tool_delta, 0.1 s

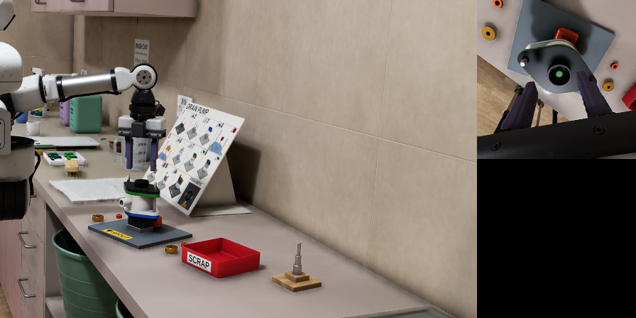R -226 342 1738, 0 100 1, 99 0 -15, 51. Base. Camera 1434, 1 18 98, 100 -6 0

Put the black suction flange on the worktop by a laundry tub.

R497504516500500500500
